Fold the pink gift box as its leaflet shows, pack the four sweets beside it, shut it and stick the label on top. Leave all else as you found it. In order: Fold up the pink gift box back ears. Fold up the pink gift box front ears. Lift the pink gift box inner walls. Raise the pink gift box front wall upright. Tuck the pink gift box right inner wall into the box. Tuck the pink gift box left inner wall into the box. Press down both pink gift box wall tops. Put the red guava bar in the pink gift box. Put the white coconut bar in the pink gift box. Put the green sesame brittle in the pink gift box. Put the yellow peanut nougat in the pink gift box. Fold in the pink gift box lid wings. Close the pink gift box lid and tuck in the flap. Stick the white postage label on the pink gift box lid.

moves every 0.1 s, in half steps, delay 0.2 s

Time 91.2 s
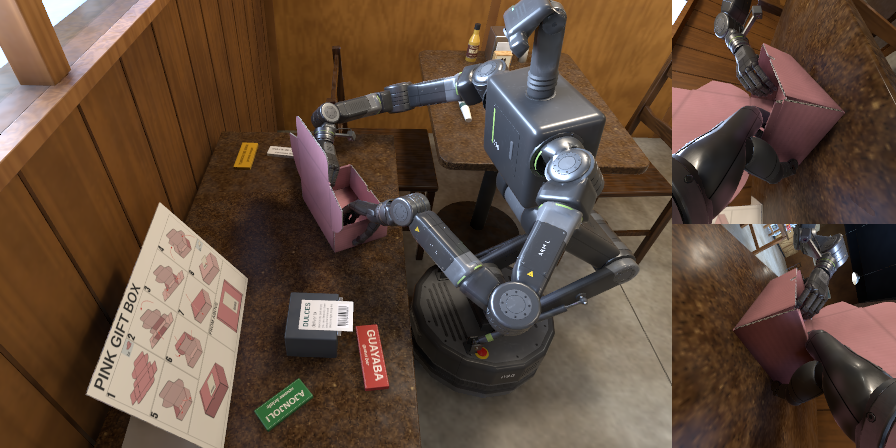C544 R489719515463583458544475414028t515525624i521568625m504568625r487570622l473572609e554690601 L512717465448584488536509407037t516479624i521427625m504427625r488432622l472430610e591691387

L501502496502500500500t505464484i500522493m500509497
L503498495509500503500t505467485
L504496499513500506500t506468485i499522492m500509497r500504500l500504500
L506494499517502508500t505473487i498522493m500510497r500505500l500505500
L506494497519502507500t506472487m500511497r500505500l500505500
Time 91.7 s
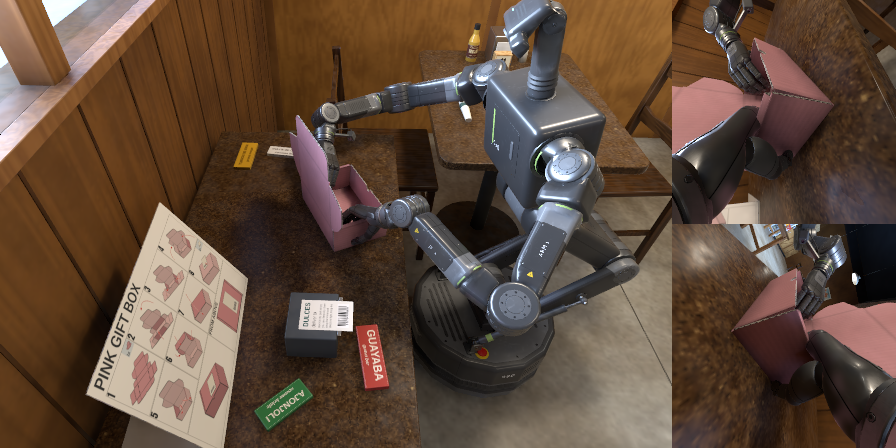C544 R489719515463583458544475414028t515525624i521568625m504568625r487570622l473572609e554690601 L512719462449585486537507407014t514463621i522434624m504434623r488432622l473430610e592691386

L505496493520502509500t506469485i499520493r500504500l500504499
L505496491520502509500t506468484i500520492m501510497r500504500l500504500
L505498491518502509500t506467483i500520492m501511496r500506498
L503498495513500508500t506469484i499520492m501511496r500508497l500503499
L501498496l500506499
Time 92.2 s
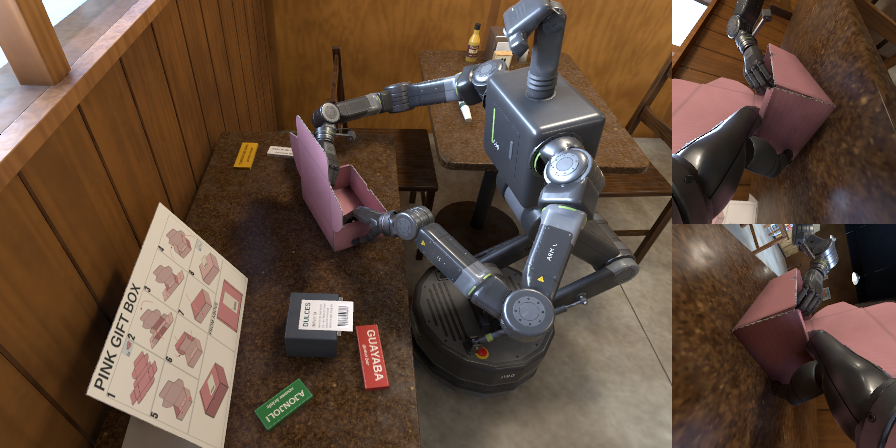C544 R489719515463583458544476414028t515525624i521568625m504568625r487570622l473572609e554690601 L513718462445583499536522409008t514462621i521439624m504438624r488437622l473435609e598692383

hold
Lt507468484i498517493l500505499
hold
hold
hold
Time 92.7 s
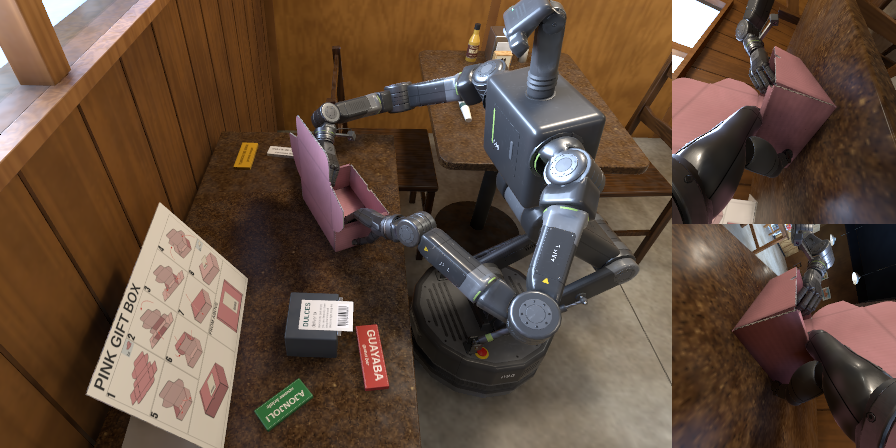C544 R489719515463583458544476414028t515525624i521568625m504568625r487570622l473572609e554690601 L513718462444582502535527410007t514462622i521441624m505439624r487438622l473435610e600692382

hold
L499500496511500508500t507471486i500516493m500509496
L499506496518500511500t506478490i500512495m499507497r501506498
L499514496t506481493i500509497m499505498r501505498l500504499
L499522496505500505500t506483494i500506498m500504498r501504498l499504499
L500528498496502503500t507485495i501505498m500503498
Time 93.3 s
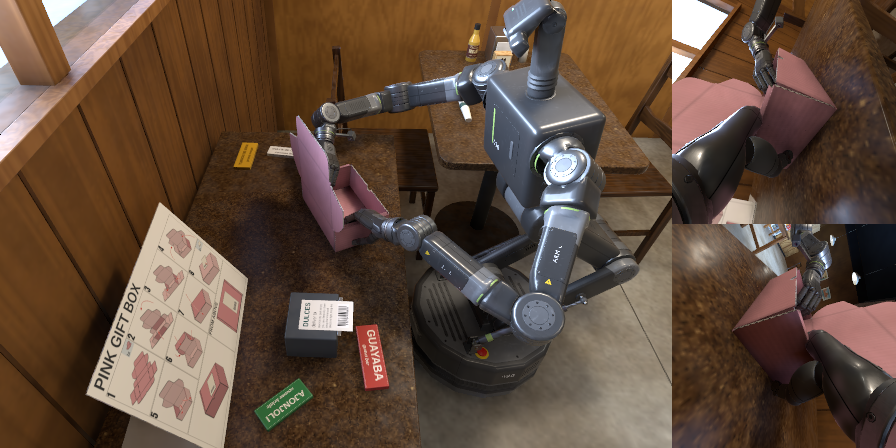C544 R489719515463583458544476414028t515525624i521568625m504568625r487570622l473572609e554690601 L513718462442581507535532412008t514464622i520442624m504440624r487438622l473434610e602693382

L498532498492502499500t503485495m500502499r500503499l500503500
L498534500490502498500t503486496i500504499r500502499
L496534503490502498500t503488496m500501500
L496534503492502499500t503489497i500502500
Lt504490497i500502499r500501500
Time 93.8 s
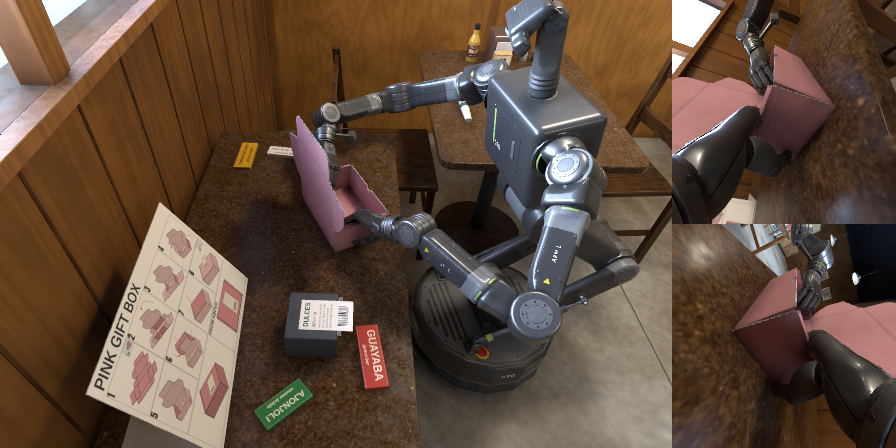C544 R489719515463583458544476414028t515525624i521568625m504568625r487570622l473572609e554690601 L514719462444583502536527411006t513462622i521443623m504440624r488439621l473435610e601693383

L496530503l500502499
hold
Lt504490497i500501500
Lm500499500r500501500l500501500
hold
hold
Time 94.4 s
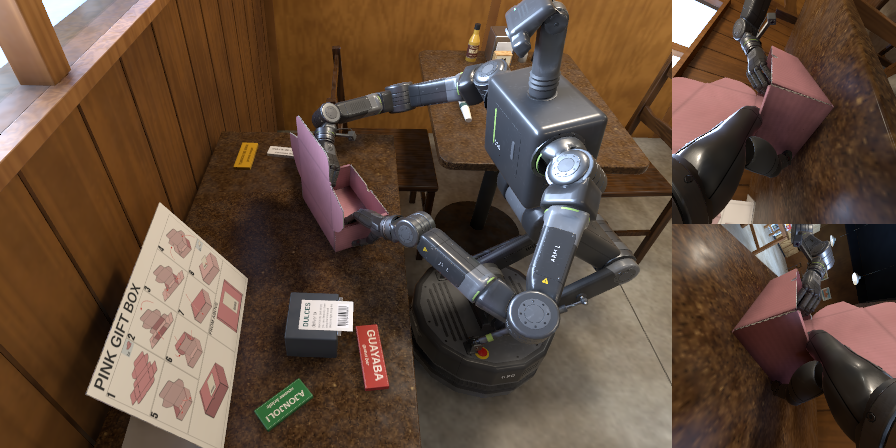C544 R489719515463583458544476414028t515525624i521568625m504568625r487570622l473572609e554691601 L513719462444583502535526410007t513463622i521443624m504440624r487439621l473436609e600693383

R500508502t500505500i500496500m500496500r500494500l500495500 L499518504
R501506504 L501510504494498503500r500502500
Ri500496500m500496500r500494500l500495500 L501508504
Rt500504500i500496500m500496500r500494500l500495500
Rt500503500i500496500m500496500r500494500l500495500 Lr500503499
Rt500503500i500496500m500496500r500494500l500495500 Lt503491497
Rt500504500i500495500m500496500r500494500l500494500
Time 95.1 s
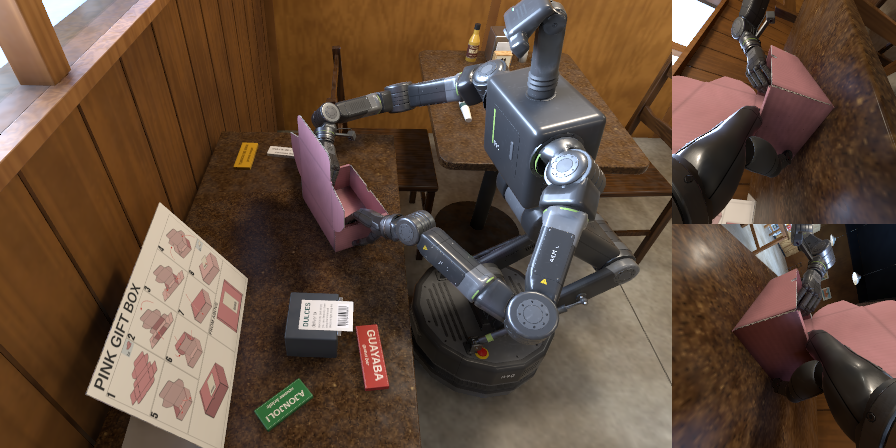C544 R489719515463583458544476414018t515530624i521564625m504563625r487563622l473566609e554690601 L514719462444583500536525410007t513463622i521442624m504440624r487439622l473435609e599693383

Rt500502500i500496500m500496500r500496500l500494500
Rt500499500i500495500m500496500r501499499l500500499
Ri500495500m500496500l500501499
Ri500495500m500496500
Ri500495500m500495500
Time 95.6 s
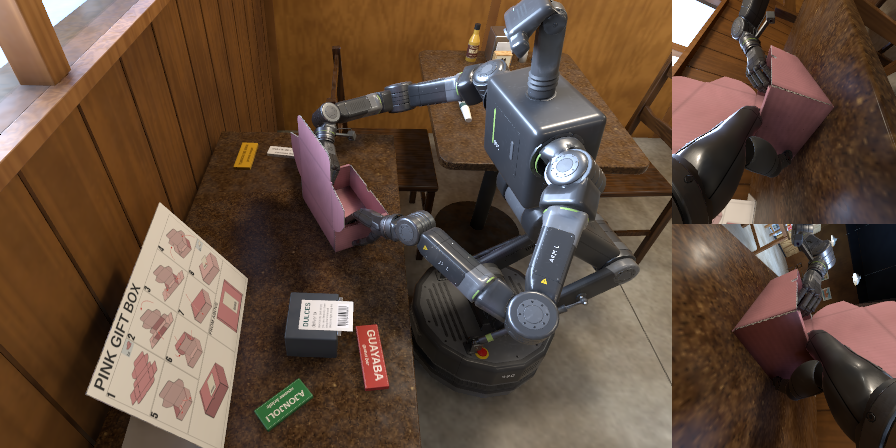C544 R489719515463583458544476414010t515532625i521557625m504557625r487557623l472560610e554690601 L514719462444583500536525410007t513463622i521442624m504440624r487439622l473435609e600693383

Rt501507499i499498499m500499500
Rt501513496i499495497m500498498r500498499
Rt502517494i499493496m500497497 Lt502491497
Rt501516495l500499500 L499510504
R498506502498504502500i499492497m501495498 L488508500498504502500
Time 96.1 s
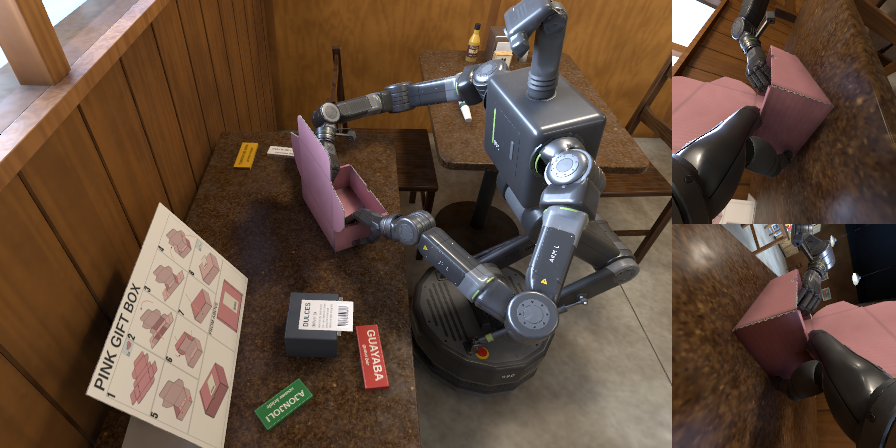C544 R489719515463583458544476414007t515533624i521554625m504555626r488558622l472562609e554690601 L514719462444583500536525410007t513463622i521442624m504440624r487439622l473435609e600693383

R492506503498508502500 L473508496498510502500
R484506500498516502500 L452510489496516503500t502489497i500502499m500502500
R479506497498520502500m500496498l500499500 L437510483496520503500
R477506493498524502500 L424510479498522502500
R474506492498526502500e503496506 L418510480498524502500i500503499
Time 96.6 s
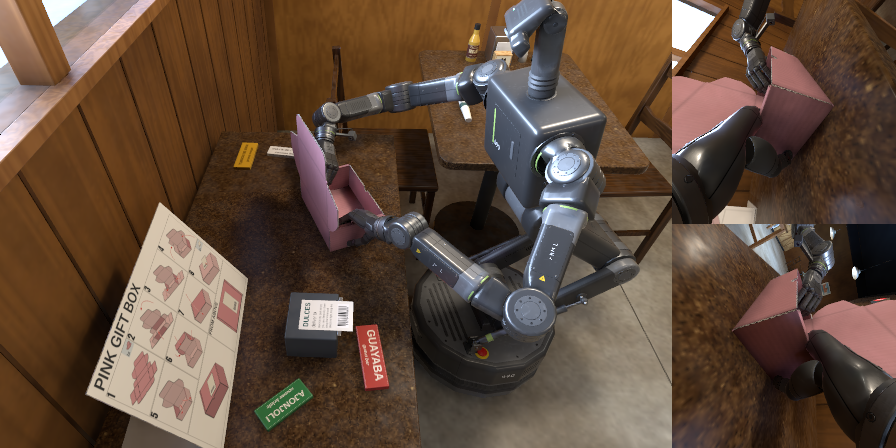C544 R487719516460583460539476411005t515534624i520553625m505555625r488558621l472562609e555690602 L509719462444583504530524408007t513463622i521442624m504440624r487440622l473436609e596690383

R474506492498526502500 L420510482498524502500r501503499
R479504493498522502500 L429510484500522502500
R485504492498518502500 L444510488500518502500
R489504494499514504500 L458510492499512504500t501490497r500503499
R493504495 L477510495498506502500
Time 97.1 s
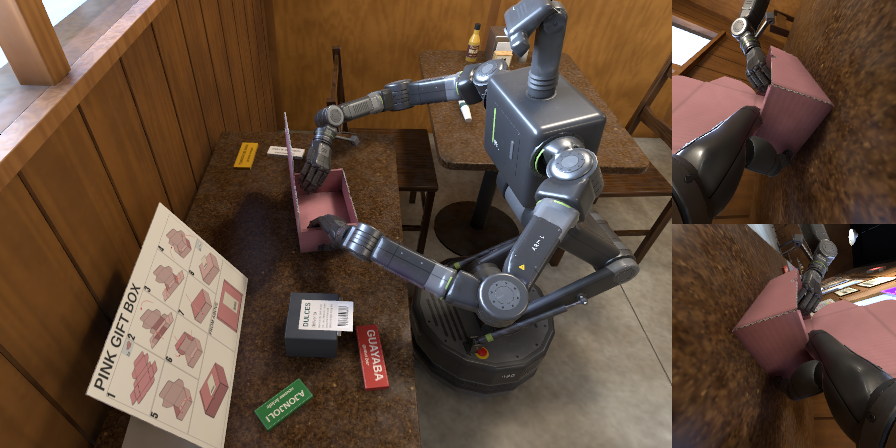C544 R481719515453583469520476405005t515533624i520553625m504555625r488557621l472561609e554689602 L490719457447583516510524404006t513462622i521442624m504440624r488439622l473435609e584688391

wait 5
Rt501516495i500494498m500497499r500498499l500498500 Lt500490497
hold
hold
R502508498500500502500t500508498i500497499m500498499r500499500l500499500 L501512504t500495499i500501500m500501500r500502499l500501500
R504510499t500501500i499500500m500499500r500499500l500500499 L501514508t501500500i500501500m500501500r500501500l500501500
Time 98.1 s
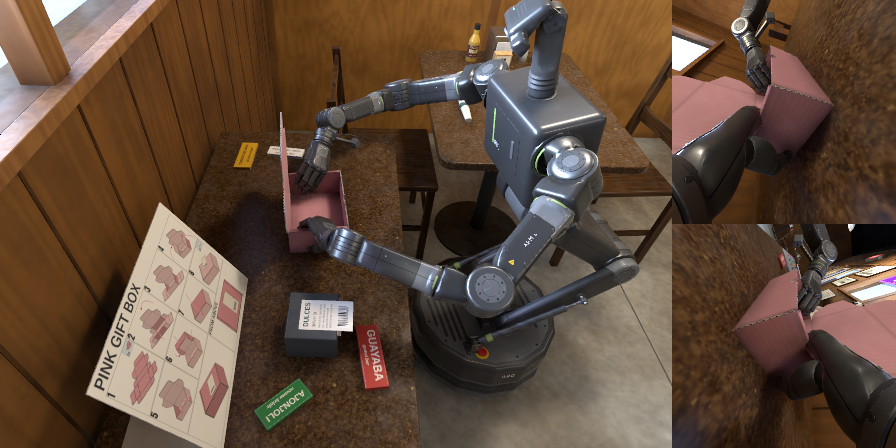C544 R479719515451582472514476404006t515533624i521553625m504555625r487557621l472561609e554689602 L485719457447583518504524403006t513462623i521442624m504440624r487439622l473435609e579688395

Rt500499500i500501500m500501500r500501500l500501500 L501514508t500501500i500499500m500499500r500499500l500499500
R504506499t500501500i500500499m500500499 L503510508t500499500i500500499m500499500r501500500l500500499
R504500499t500500499i500501500m500501500r500501500l500501500 L503502506t500499499i500499500r500499500l500499500
R504490499t500499500i500502500m500502500r500502500l500502500 L503494506t501499499i500498500m500498500r500498500l500498500
R504480501t501493499i500510500m500509500r500507500l500507500 L503484504t501507500i500491501m500492500r500491500l500492500
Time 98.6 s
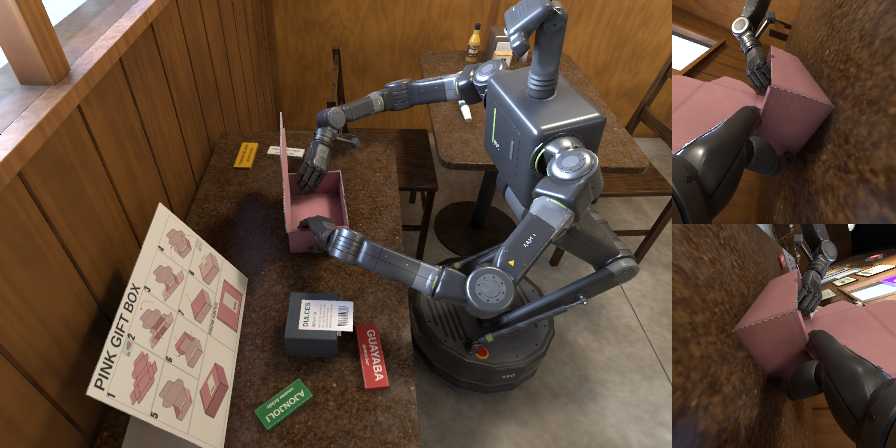C544 R479719515451583472514476404009t514531625i521554625m504556625r487558621l472562609e554689602 L485719457447583519504525403009t513465624i521442623m504440624r488439622l473435609e579688395

R502468502t501487500i500516500m500514500r500510500l500510500 L502470502t502512500i500489501m500490500r500490500l500492500
R505450503501498496500t501488499r500511500l500509500 L504450497499500496500t502514501m500492501e491468493
R507436505504498487500t500495500 L508436497498502486500t501507501i500495501
R509436507507496477500t500502500m500503500 L509438495498504476500
R511448506507496469500 L514450496497506470500
